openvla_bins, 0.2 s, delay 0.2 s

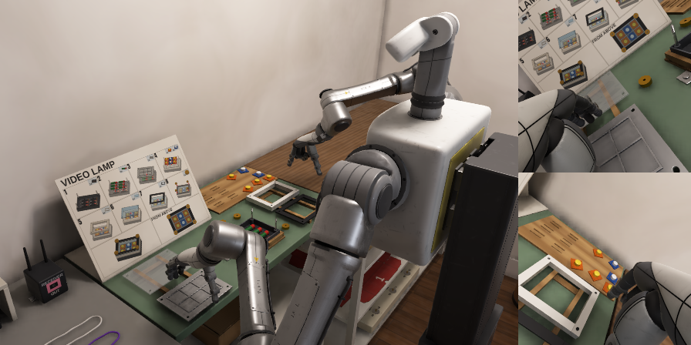R 155 -17 1611, -1 89 45, -78 -29 56, 73, tips 9 -10 133, 16 110 135, 7 47 80, -11 43 71. L -159 292 1190, -2 89 46, 78 30 -55, 104, tips 8 20 128, 25 -123 129, 6 -122 130, -11 -123 125. Base. Camera 830, 1 -89 -45

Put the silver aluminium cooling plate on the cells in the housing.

128 128 128 128 128 128 178 128 128 128 128 128 128 128 128 128 128 128 128 128 132 130 128 128 128 255 128 129 127 129 126 127 129 128 128 128 128 128 128 128 128
